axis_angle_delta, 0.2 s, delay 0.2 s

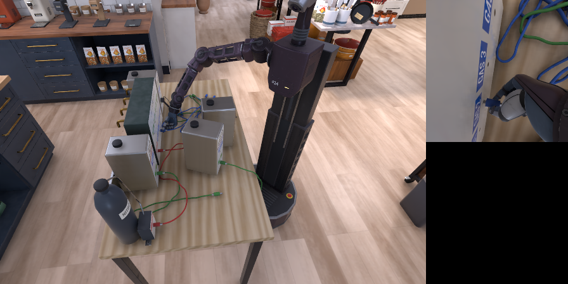R 515 -462 932, 92 23 -32, -29 -16 -94, 2, tips 11 30 104, 14 52 106, 6 37 53, -8 36 47, -18 35 43. Base. Camera 1029 423 1830, -51 -49 -71, -69 72 0

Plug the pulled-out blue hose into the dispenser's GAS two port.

position: -0.1 0.0 0.0; rotation: -0.68 -0.71 0.19 0.2; gripper: 1.7; thumb: 0.2 -1.2 0.0; index: -0.1 0.7 -0.1; middle: 0.0 0.0 0.8; ring: 0.0 -0.2 0.8; little: 0.1 -0.2 0.7
base: 0.0 0.0 0.0
